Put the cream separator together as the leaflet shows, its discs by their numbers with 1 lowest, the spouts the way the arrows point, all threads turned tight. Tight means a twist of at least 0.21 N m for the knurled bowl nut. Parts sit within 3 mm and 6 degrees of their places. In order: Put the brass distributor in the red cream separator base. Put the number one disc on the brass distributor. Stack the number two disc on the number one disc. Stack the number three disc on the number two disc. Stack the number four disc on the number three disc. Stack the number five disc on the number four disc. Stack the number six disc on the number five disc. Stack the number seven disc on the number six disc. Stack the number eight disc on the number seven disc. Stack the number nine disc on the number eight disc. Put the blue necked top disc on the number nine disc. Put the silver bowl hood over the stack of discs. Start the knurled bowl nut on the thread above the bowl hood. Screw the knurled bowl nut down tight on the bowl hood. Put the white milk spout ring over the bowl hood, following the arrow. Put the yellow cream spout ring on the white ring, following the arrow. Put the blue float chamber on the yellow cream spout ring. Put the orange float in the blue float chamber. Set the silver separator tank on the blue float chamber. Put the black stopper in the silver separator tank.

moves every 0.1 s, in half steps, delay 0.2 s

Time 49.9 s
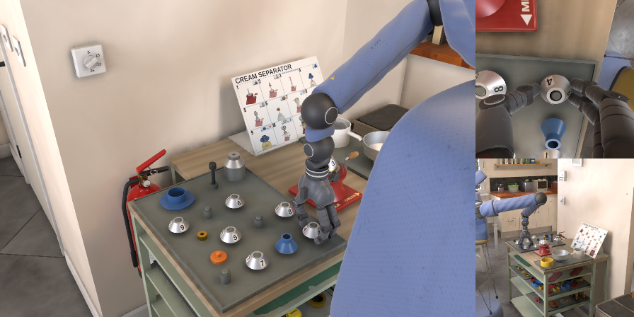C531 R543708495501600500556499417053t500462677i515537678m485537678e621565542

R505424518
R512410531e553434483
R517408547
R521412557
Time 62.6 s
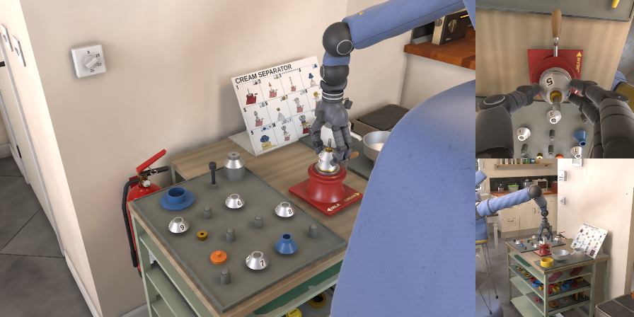C531 R560681547502600499556499417053t500462677i515537678m485537678e657548535

Rt500499500i500501500m500501500
Rt500498500i500502500m500502500
Rt500497500i500503500m500504500
Rt500497500i500504500m500504500
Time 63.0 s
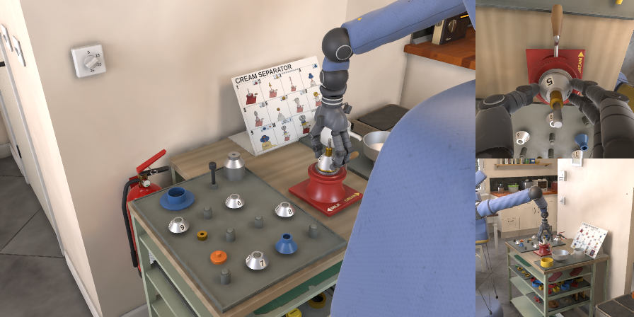C531 R560683547501600499556499417055t500460677i515538678m485538678e657549536

Rt500497500i500503500
Rm500501500
hold
hold
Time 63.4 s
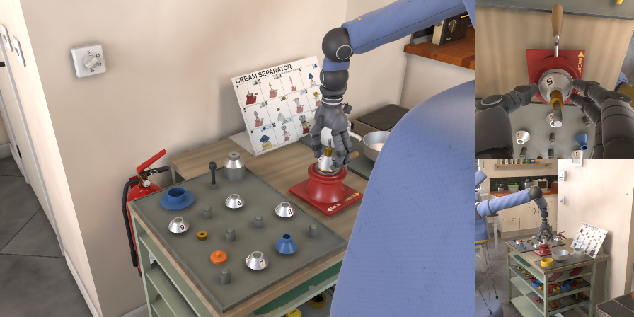C531 R560683547501600499556499417063t500457677i515542678m485542678e657549536

R500486496
R500470496
R498446496
R492430496t500498500i500502500m500502500e507466486
R465438490500498500500e477464491
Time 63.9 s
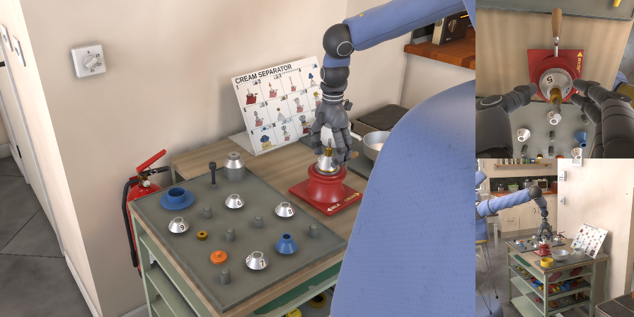C531 R560677547501600500556499417063t500457677i515542678m485542678e658547534

R433462484498494500500
R411496483498492500500
R405524482500492500500
R405540480502494500500e403524518
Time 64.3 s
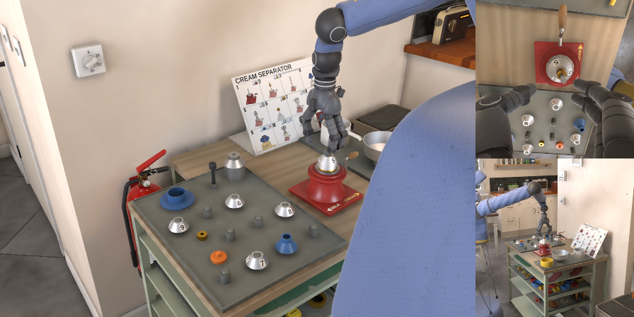C531 R551669545501600499559499419066t500455677i515543678m485543678e652541533

R405544480502494500500e401526514
R407542480500492500500e405532512
R407544478500492502500e407540511
R407542480502492502500e409538507
